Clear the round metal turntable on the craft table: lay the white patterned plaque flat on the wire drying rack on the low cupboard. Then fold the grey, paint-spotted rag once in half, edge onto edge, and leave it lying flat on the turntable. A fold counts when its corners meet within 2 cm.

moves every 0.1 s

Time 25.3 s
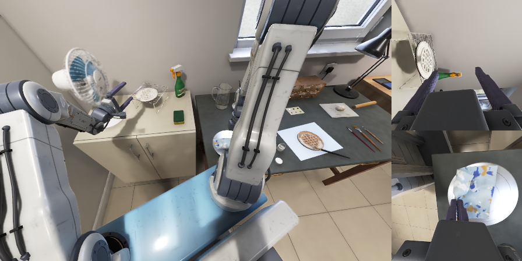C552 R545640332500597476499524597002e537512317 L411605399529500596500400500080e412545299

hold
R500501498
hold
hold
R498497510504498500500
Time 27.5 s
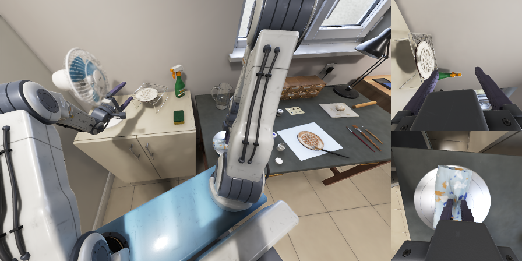C552 R542649348500600500491500600017e536516324 L411605399529500596500400500080e412546299

R500498500
R500496500500500500504
R500486500
R499474500500500500532
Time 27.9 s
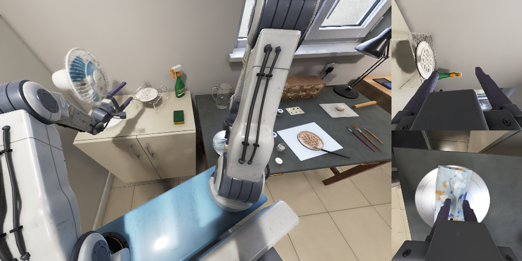C552 R542647348500600500491500600026e536515322 L411605399529500596500400500080e412545299

R497460498
R495450497500500500525
R494450497
R495458497
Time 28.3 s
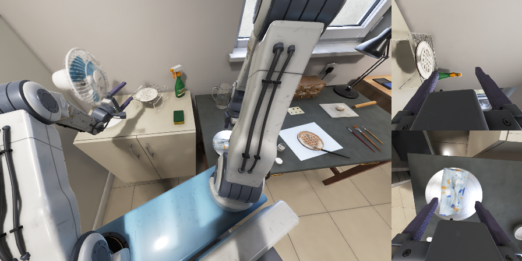C552 R541634348500600500491500600080e532507307 L411605399529500596500400500080e412546299

R497474498
hold
hold
hold
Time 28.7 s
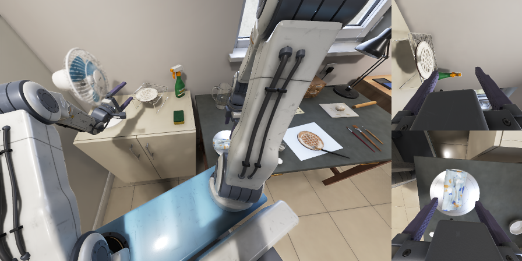C552 R540625347500600500491500600080e531505301 L411605399529500596500400500080e412546299

hold
hold
hold
hold
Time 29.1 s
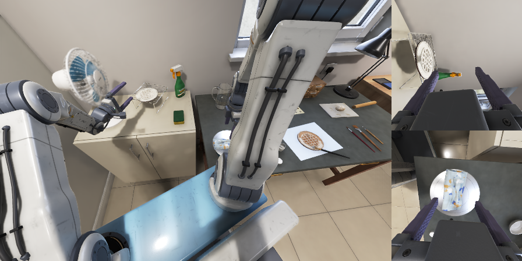C552 R540625347500600500491500600080e531505301 L411605399529500596500400500080e412546299

hold
hold
hold
hold
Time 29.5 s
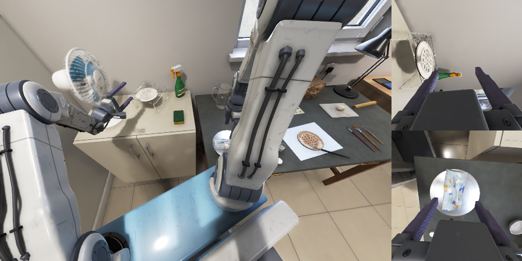C552 R540625347500600500491500600080e531505301 L411605399529500596500400500080e412545299

done
